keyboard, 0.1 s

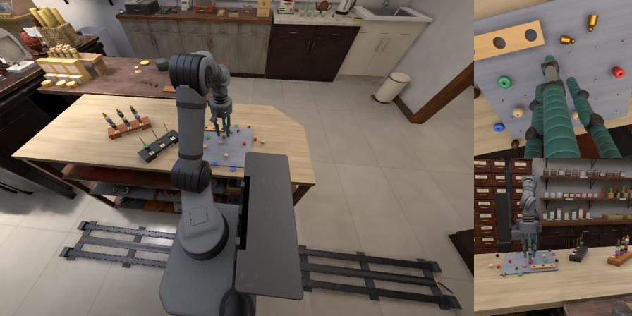R -72 605 613, 0 100 1, 91 0 41, 42. Camera 661, 0 81 59, 100 0 0

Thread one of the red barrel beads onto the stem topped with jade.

> f2 w1 x14
